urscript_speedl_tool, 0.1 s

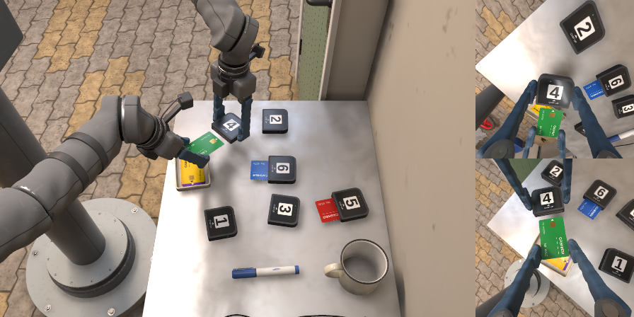R -143 804 581, 35 88 33, 69 0 -72, 53. L -56 813 666, -9 99 -9, 69 0 -72, 68. Camera 1702, -4 82 57, 100 5 0

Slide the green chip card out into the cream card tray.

speedl(in_tool([-0.009, 0.011, -0.007, 0.13, -0.01, -0.23]), a=5) # right
rq_move(159) # right
speedl(in_tool([0.011, -0.020, 0.001, 0.03, 0.00, 0.26]), a=5) # left
rq_move(132) # left
